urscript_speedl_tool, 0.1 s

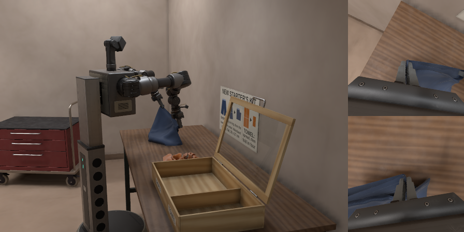R 45 591 2323, 22 97 13, 48 1 -88, 6. L -100 484 2573, 43 88 21, 45 -1 -89, 5. Base. Camera 717, 0 22 98, 100 1 0

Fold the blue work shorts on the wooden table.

speedl(in_tool([0.034, 0.011, -0.198, 0.01, 0.23, 0.02]), a=5) # right
rq_move(245) # right
speedl(in_tool([0.046, -0.023, -0.136, 0.00, 0.02, 0.07]), a=5) # left
rq_move(255) # left
set_base([0.000, 0.000, 0.00])
